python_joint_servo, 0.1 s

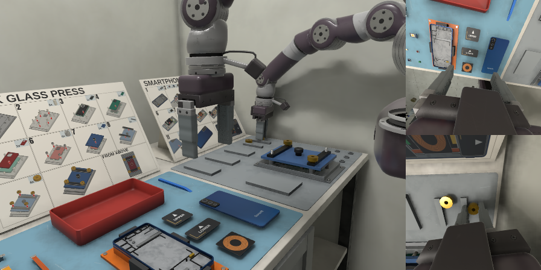R joints 11 65 19 44 2 49 -22, 613 -288 22, 8 1 -100, 17 -98 0, 25. L joints 21 24 -2 127 0 32 -21, 369 307 175, 1 0 -100, 2 -100 0, 88. Torso joints 800. Base. Camera 38 686 322, 65 -72 -25, -75 -66 -4
right.servo_j([0.189, 1.129, 0.324, 0.760, 0.034, 0.851, -0.384])
right.gripper.move(0.025)
left.servo_j([0.371, 0.412, -0.042, 2.211, 0.008, 0.550, -0.358])
left.gripper.move(0.088)
torso.move(0.800)
base.move(0.000, 0.000, 0.000)

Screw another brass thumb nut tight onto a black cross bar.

right.servo_j([0.188, 1.120, 0.327, 0.767, 0.034, 0.849, -0.383])
right.gripper.move(0.016)
